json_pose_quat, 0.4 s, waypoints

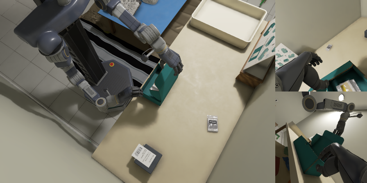R 498 -103 71, 57 55 -61, 23 61 76, 19, tips 15 29 124, 21 63 125, 4 64 125, -13 65 121, -28 67 110. L 617 29 282, 4 0 -100, -100 -3 -4, 62, tips 15 -8 124, 21 -85 126, 4 -84 125, -12 -86 122, -27 -87 110. Base. Camera 796 -418 1194, -26 26 -93, 83 56 -7
{"right": {"position": [0.498, -0.103, 0.071], "rotation": [0.230, 0.232, 0.866, 0.378], "gripper": 0.019, "thumb": [0.015, 0.029, 0.124], "index": [0.021, 0.063, 0.125], "middle": [0.004, 0.064, 0.125], "ring": [-0.013, 0.065, 0.121], "little": [-0.028, 0.067, 0.110]}, "left": {"position": [0.617, 0.029, 0.282], "rotation": [0.013, -0.717, 0.697, -0.012], "gripper": 0.062, "thumb": [0.015, -0.008, 0.124], "index": [0.021, -0.085, 0.126], "middle": [0.004, -0.084, 0.125], "ring": [-0.012, -0.086, 0.122], "little": [-0.027, -0.087, 0.110]}, "base": [0.000, 0.000, 0.000]}

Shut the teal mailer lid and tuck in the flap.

{"right": {"position": [0.501, -0.103, 0.060], "rotation": [0.226, 0.232, 0.871, 0.369], "gripper": 0.004, "index": [0.021, 0.048, 0.120], "middle": [0.004, 0.065, 0.125], "ring": [-0.013, 0.066, 0.121]}, "left": {"position": [0.613, 0.028, 0.274], "rotation": [0.011, -0.718, 0.695, -0.011], "gripper": 0.061, "thumb": [0.015, -0.009, 0.125], "index": [0.021, -0.085, 0.125], "middle": [0.004, -0.085, 0.125], "little": [-0.027, -0.087, 0.109]}, "base": [0.000, 0.000, -0.001]}
